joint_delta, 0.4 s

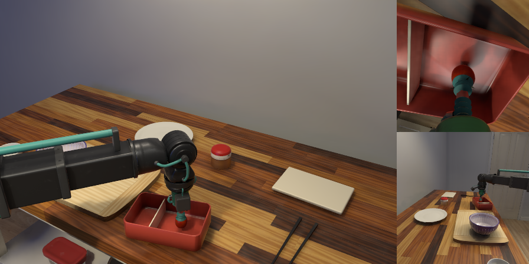R joints 83 89 89 111 0 -89 -83, 136 -675 42, 0 0 -100, 0 -100 0, 0. Torso joints 642. Camera -568 -551 676, 85 -20 -49, -24 -97 -1

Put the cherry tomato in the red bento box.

R500488500500500512500500
